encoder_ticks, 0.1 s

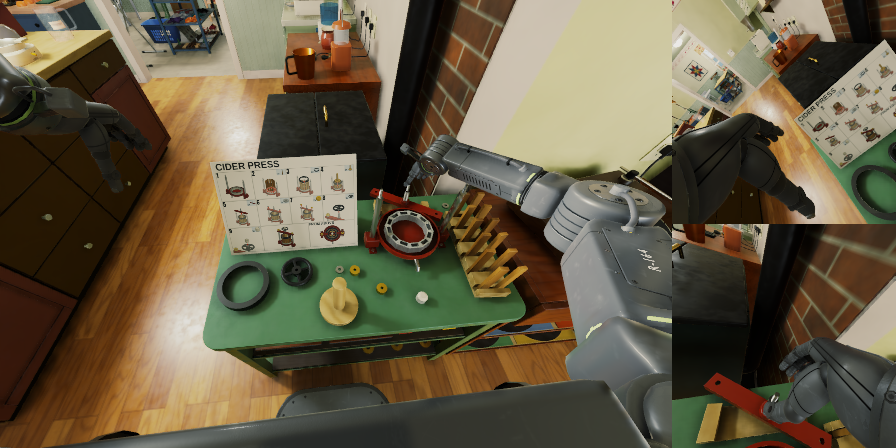R joints 75 43 -90 69 51 -49 86, 687 -296 141, 17 28 -94, 79 -61 -4, 44, tips 12 11 104, 18 68 105, 3 68 105, -10 68 102, -23 70 92. L joints -10 123 25 123 95 -56 52, 463 275 413, 0 0 -100, -100 0 0, 81, tips 13 10 103, 18 -89 104, 3 -89 105, -11 -90 102, -24 -88 86. Torso joints 724. Base. Head -6 52. Camera 129 -7 647, 62 -6 -78, -10 -99 0
2899,2539,1027,2836,2632,1487,3028,44,12,11,104,18,68,105,3,68,105,-10,68,102,-23,70,92,1933,3451,2331,3449,3134,1412,2638,81,13,10,103,18,-89,104,3,-89,105,-11,-90,102,-24,-88,86,724,0,0,2048,1982,2635

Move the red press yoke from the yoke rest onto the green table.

2893,2535,1025,2830,2626,1493,3033,45,12,11,104,18,68,105,3,68,105,-10,68,102,-23,70,92,1933,3450,2331,3450,3134,1412,2638,81,13,10,103,18,-89,104,3,-89,105,-11,-90,102,-24,-88,86,724,0,0,2048,1982,2635
